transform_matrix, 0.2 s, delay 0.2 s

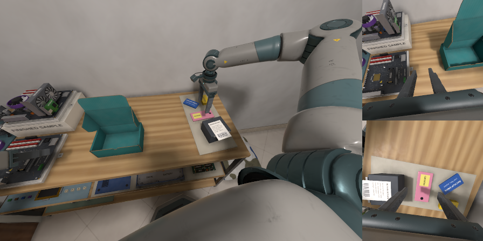R 556 -369 113, 0 0 -100, 99 -15 0, 101. L 525 389 170, 55 -15 -82, -26 -97 0, 40. Base. Head -24 50. Camera 124 -31 607, 58 -26 -77, -40 -92 0
right matrix: 0.153 0.988 -0.001 0.556 0.988 -0.153 -0.002 -0.369 -0.002 -0.001 -1.000 0.113; gripper: 0.101
left matrix: 0.791 -0.261 0.553 0.525 -0.215 -0.965 -0.148 0.389 0.573 -0.002 -0.820 0.170; gripper: 0.040
base: 0.000 0.000 0.000
head: -0.415 0.877

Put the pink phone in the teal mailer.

right matrix: 0.156 0.988 0.002 0.558 0.988 -0.156 -0.004 -0.377 -0.004 0.002 -1.000 0.085
left matrix: 0.792 -0.261 0.553 0.526 -0.214 -0.965 -0.148 0.389 0.572 -0.001 -0.820 0.170
